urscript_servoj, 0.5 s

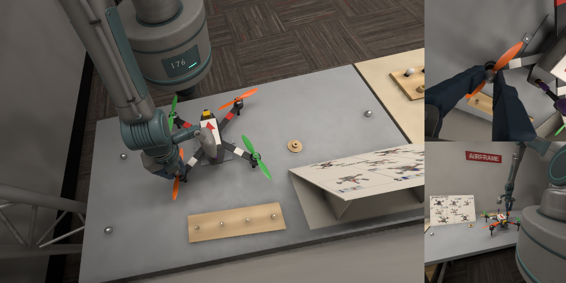R joints 20 51 104 -1 25 -15, 536 -182 114, 0 0 -100, 7 100 0, 21. Torso joints 338. Base. Camera 790 -118 684, -45 10 -89, 45 89 -12
servoj([0.3427, 0.8934, 1.8154, -0.0093, 0.4319, -0.2687])
rq_move(194)
set_torso([0.338])
set_base([0.000, 0.000, 0.0000])

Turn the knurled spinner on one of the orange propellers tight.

servoj([0.3520, 0.9039, 1.7845, 0.0092, 0.4445, 0.8965])
rq_move(254)
set_base([0.000, 0.000, 0.0003])
